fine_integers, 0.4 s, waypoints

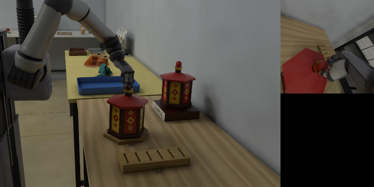R 447 -62 224, 0 0 -100, 56 -83 0, 15, tips 13 24 104, 14 56 106, 3 48 103, -11 48 102. Base. Camera 343 -1185 564, 13 94 -31, 99 -13 4
44682,-6186,22433,30043,9156,75,1545,1332,2396,10375,1405,5605,10559,332,4796,10342,-1052,4763,10173,0,0,0

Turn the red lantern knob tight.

44880,-6212,22433,30070,9172,101,1710,1310,2207,10382,1409,5790,10571,324,5015,10366,-1052,4963,10173,4,36,0
